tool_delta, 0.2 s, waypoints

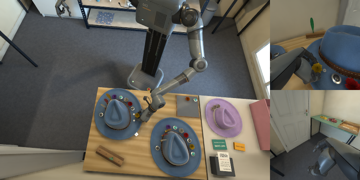R -520 832 984, 27 86 -42, -92 10 -38, 31, tips 17 14 123, 26 79 125, 6 44 75, -13 40 67. L 63 1065 244, -44 87 22, 28 -10 95, 15, tips 17 -25 124, 25 -68 125, 6 -44 68, -13 -41 61. Base. Camera 1963, 3 92 39, 100 -4 0

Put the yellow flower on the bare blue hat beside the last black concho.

R500500500499500501499t500501500i500499500m500500500r500500500 L520506520500500500485t501495499i500506499m500500501r500500501 B500500499
